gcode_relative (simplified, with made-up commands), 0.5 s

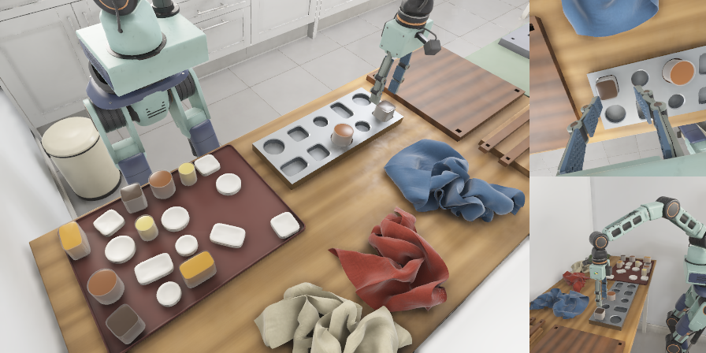R 495 444 114, 0 -1 -100, 1 -100 1, 62. Base. Camera 868 -256 669, -48 40 -78, 62 79 2

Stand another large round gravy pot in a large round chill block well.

G91 G1 X-28.2 Y-114.7 Z5.9 A0.3 B-0.2 C7.5 S62.0
